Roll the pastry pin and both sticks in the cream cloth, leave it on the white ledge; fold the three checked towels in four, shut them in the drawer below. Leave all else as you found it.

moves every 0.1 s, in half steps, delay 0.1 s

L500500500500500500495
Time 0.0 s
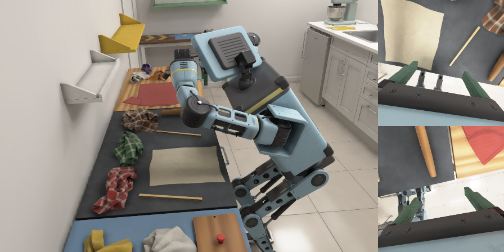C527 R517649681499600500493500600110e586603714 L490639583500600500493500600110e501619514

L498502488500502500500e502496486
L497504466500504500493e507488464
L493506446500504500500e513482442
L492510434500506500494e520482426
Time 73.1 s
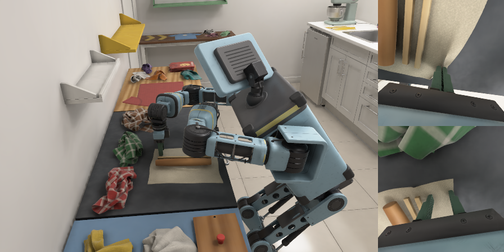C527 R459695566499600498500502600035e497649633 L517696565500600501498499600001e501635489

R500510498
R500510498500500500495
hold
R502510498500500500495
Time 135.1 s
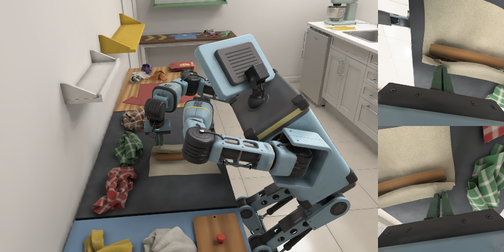C527 R460677554498597526400500493007e496625608 L507677557498597526400500493002e503625465

R498500514 L500500512 B500506500
R500502510 L498500510 B500505500
R500500506
B500501500
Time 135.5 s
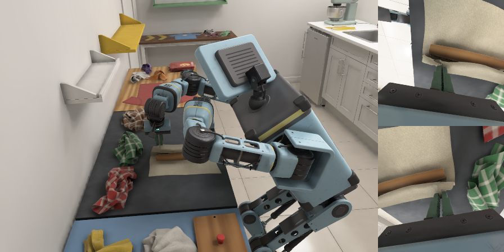C527 R460677554498597526400500493007e496625608 L507677557498596526400500493002e503625465

L500500502
hold
hold
hold
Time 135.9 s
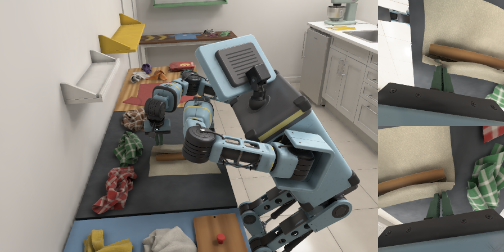C527 R460677554498597526400500493007e496625608 L507677557498596526400500493002e503625465

R500500496510500500500e501484478 L500502496510500500500
R500502492520500502500e499474454 L502502492520500500500
R502504484522500503500e499480450 L502504486522500503500
R502506482522500501500e499484442 L502506484522500503500
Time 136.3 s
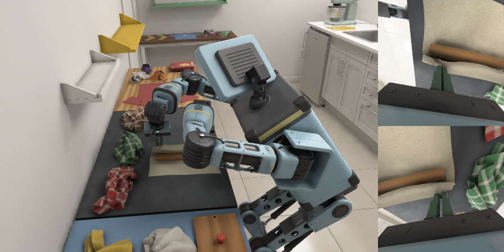C527 R460678552497593537400500493007e496621601 L507678556497593537400500493002e503628458

R502508482522500501500e502482436 L502508482522500501500
R501508478522500503500e504488438 L502510480522500501500
R503508478524500503500e506492436 L502510480522500503500
R502508482522500503500e508492436 L500510482522500503500
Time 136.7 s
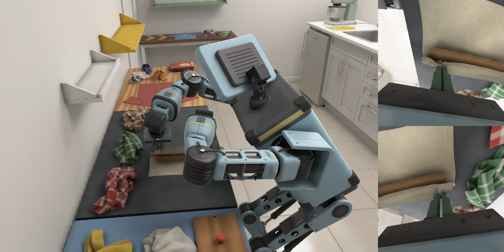C527 R460680548497585552400500493007e496618586 L508680552496585552400500493002e504635445

R500510482520500502500 L500512482520500500500
R500514480516500502500 L502514482516500500500
R502516480514500500500 L502516482514500500500
R502514482514500500500 L502516482514500500500
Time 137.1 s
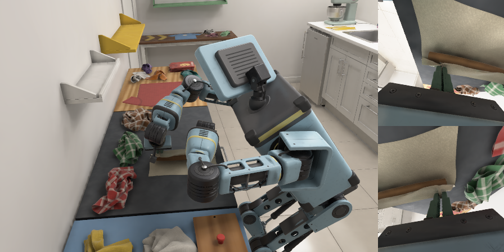C527 R461683544496577563400500493007e497620575 L508683548495577563400500493002e506643435

R502514486516498502500 L500514484516500502500
R500510490514498502500 L500510490514500502500
R500504494508500500500 L500506496508500500500
hold
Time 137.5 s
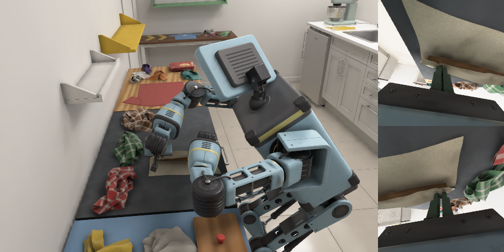C527 R461685542495571570400500493007e498624568 L508685545495571570400500493002e509649429

hold
hold
hold
hold
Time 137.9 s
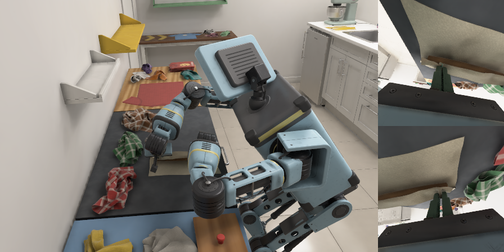C527 R461685542495571570400500493007e498624568 L508685545495571570400500493002e509649429

hold
hold
L500500502
hold
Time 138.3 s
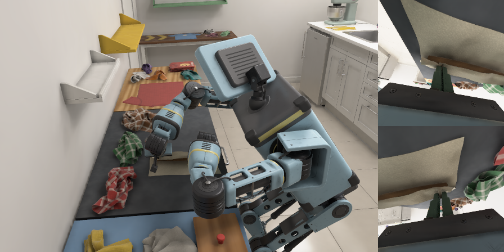C527 R461685542495571570400500493007e498624568 L508685545495571570400500493002e509649429

hold
hold
hold
hold
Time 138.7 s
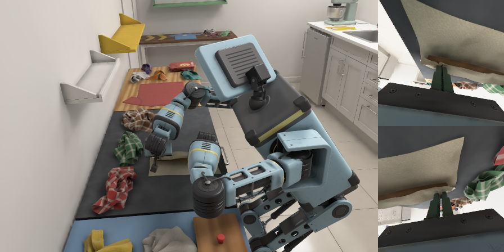C527 R461685542495571570400500493007e498624568 L508685546495571570400500493002e509649429

hold
hold
hold
hold
